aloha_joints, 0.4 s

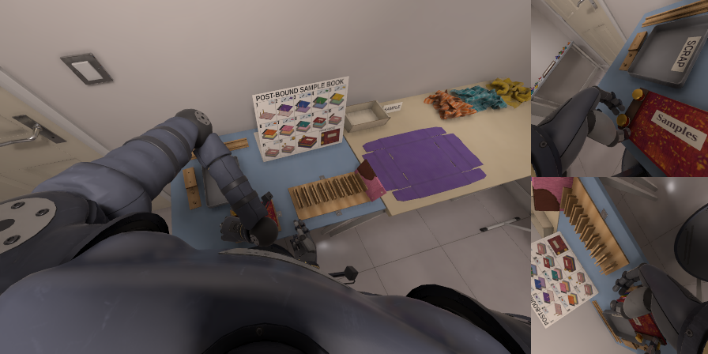R joints 6 42 -97 121 122 74 63, 263 -62 125, 82 58 3, 26 -33 -91, 16, tips 15 32 125, 24 62 125, 7 63 126, -9 40 66, -21 39 59. L joints 66 9 -132 121 65 -99 -144, 208 140 79, 0 0 -100, -4 -100 0, 34, tips 15 -22 125, 24 -72 126, 6 -71 125, -9 -40 62, -21 -38 57. Torso joints 844. Base. Head 13 63. Camera 111 14 735, 44 11 -89, 23 -97 0
[1.153, 0.152, -2.308, 2.114, 1.136, -1.723, -2.506, 0.36, 0.015, -0.022, 0.125, 0.024, -0.072, 0.126, 0.006, -0.071, 0.125, -0.009, -0.040, 0.062, -0.021, -0.038, 0.057, 0.108, 0.725, -1.695, 2.120, 2.125, 1.284, 1.099, 0.16, 0.015, 0.032, 0.125, 0.024, 0.062, 0.125, 0.007, 0.063, 0.126, -0.009, 0.040, 0.066, -0.021, 0.039, 0.059, 0.844, 0.000, 0.000, 0.000, 0.234, 1.100]

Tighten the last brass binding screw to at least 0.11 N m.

[1.123, 0.243, -2.206, 2.060, 1.242, -1.677, -2.387, 0.35, 0.015, -0.022, 0.125, 0.024, -0.072, 0.126, 0.006, -0.071, 0.125, -0.009, -0.040, 0.065, -0.021, -0.038, 0.058, 0.108, 0.723, -1.695, 2.120, 2.127, 1.285, 1.098, 0.16, 0.015, 0.032, 0.125, 0.024, 0.062, 0.125, 0.006, 0.063, 0.125, -0.009, 0.040, 0.066, -0.021, 0.039, 0.059, 0.844, 0.000, 0.000, 0.000, 0.233, 1.100]
